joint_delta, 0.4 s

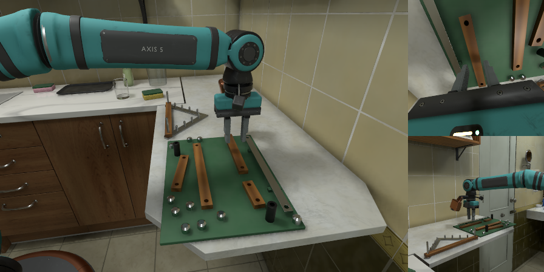R joints 14 12 84 0 84 -79, 762 -173 970, 0 1 -100, -91 42 0, 33. Camera 424 -580 1270, 44 75 -49, 85 -52 -3

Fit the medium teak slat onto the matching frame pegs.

R499500523496475501500
